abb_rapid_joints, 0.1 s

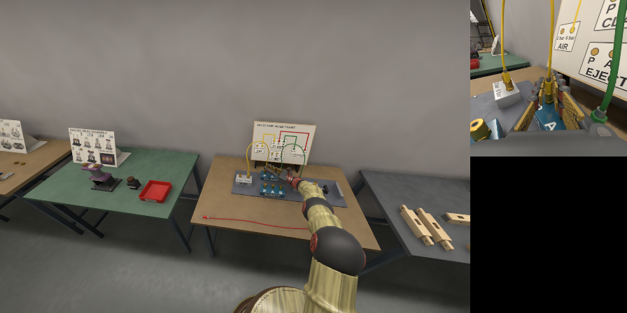R joints 17 57 56 19 102 69 45, 896 -2 113, 65 75 -9, 76 -65 2, 16. Torso joints 303. Base. Camera 67 193 962, 74 4 -67, 5 -100 0
MoveAbsJ [17.2,56.7,56.1,19.4,102.4,69.2,45.0], vmax, fine, tool0;
g_MoveTo 15.7;
Set_torso [303.1];
Set_base [0.0,0.0,0.0];

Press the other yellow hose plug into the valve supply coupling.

MoveAbsJ [17.2,56.5,56.2,19.6,102.3,69.3,45.2], vmax, fine, tool0;
g_MoveTo 30.7;
Set_base [0.0,0.1,0.0];
